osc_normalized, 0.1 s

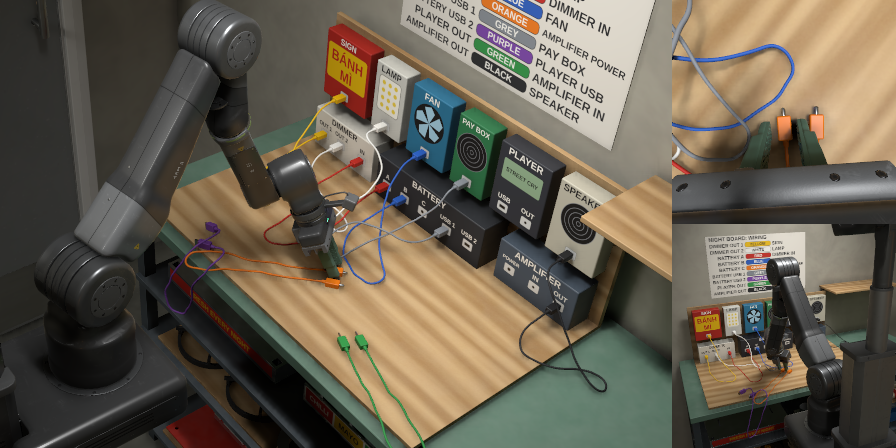R 571 -20 35, 27 -30 -91, -73 -68 0, 28. Base. Camera -457 -1138 1357, 53 58 -63, 77 -63 7

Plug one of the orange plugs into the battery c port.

[0.000, 0.002, -0.005, 0.000, 0.000, 0.000, 0.48, 0.000, 0.000, 0.000]
